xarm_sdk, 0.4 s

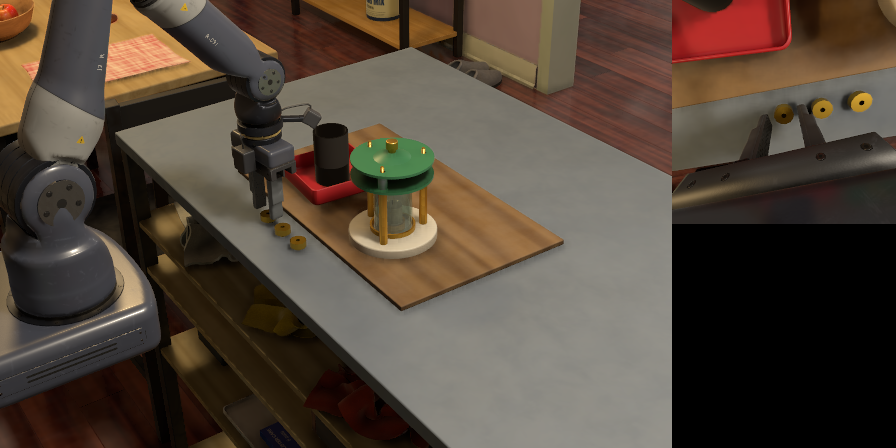R 407 32 29, 0 -1 -100, 10 -100 1, 36. Base. Camera -214 -1224 842, 44 73 -52, 85 -53 -4
arm.set_servo_cartesian([406.8, 32.1, 28.5, 179.5, 0.1, 5.7])
arm.set_gripper_position(277)
base.move(0.0, 0.0, 0.0)

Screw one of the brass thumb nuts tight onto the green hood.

arm.set_servo_cartesian([405.9, 32.3, 18.1, 179.8, -0.3, 5.7])
base.move(-0.1, 0.0, 0.0)
